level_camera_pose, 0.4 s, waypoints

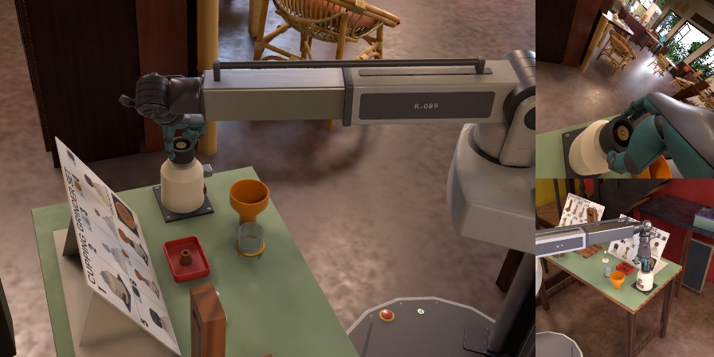R -141 962 1249, 0 100 0, 50 0 87, 56, tips 16 11 122, 25 82 123, 6 82 123, -9 28 65, -17 31 55. Camera 1132, 4 64 77, 100 -6 0
R465740562500600500550500587056t500500500i500500500m500500500r500500500l500500500

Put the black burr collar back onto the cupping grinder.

R465741562500600500503500600070t499493500i499508500m500508500r500501505l500499506
